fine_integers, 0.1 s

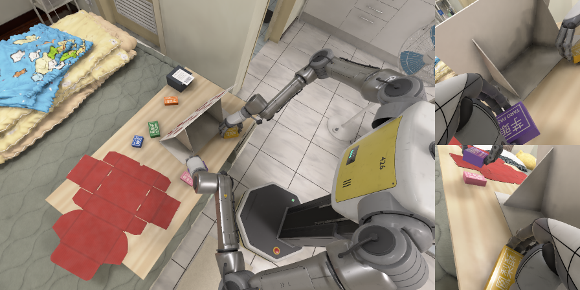R 549 -171 143, -8 13 -99, 78 63 2, 80, tips 11 3 134, 25 99 136, 6 100 135, -11 100 131. L 592 122 218, -4 -10 -99, -82 57 -2, 46, tips 14 -21 134, 24 -83 135, 7 -83 135, -11 -83 132. Base. Camera 465 402 1140, 11 -42 -90, -89 -45 11
54864,-17060,14293,-12995,-27123,-1305,8050,1078,285,13386,2496,9943,13582,639,9966,13531,-1122,9951,13095,59232,12227,21837,14067,-27090,1119,4558,1376,-2110,13383,2445,-8282,13522,664,-8294,13523,-1136,-8316,13180,0,0,0

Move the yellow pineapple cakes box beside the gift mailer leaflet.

54815,-17080,13324,-12976,-27137,-1332,6587,1144,1760,13451,2468,9178,13643,630,9560,13524,-1123,9695,13109,58200,6293,21913,11517,-28133,1072,3108,1376,-3412,13177,2390,-7647,13474,658,-7852,13439,-1129,-8186,13151,5,1,3
